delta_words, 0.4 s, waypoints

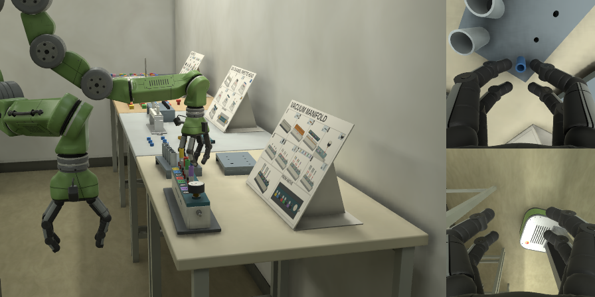R -292 450 1075, 0 100 0, -97 0 -25, 68, tips 18 -42 146, 18 42 146, -18 42 146, -18 -42 147. L -91 481 1828, 0 100 -1, 63 1 78, 23, tips 19 19 147, 18 -19 146, -18 -19 146, -18 19 146. Base. Camera 1384, 0 23 97, 100 0 0

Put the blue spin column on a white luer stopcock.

R right 0 open 1t500500500i500501500m500500500r500499500 L right 0 tipaway 0 close 10t500494500i500504500m500504500r500496500 B500500500
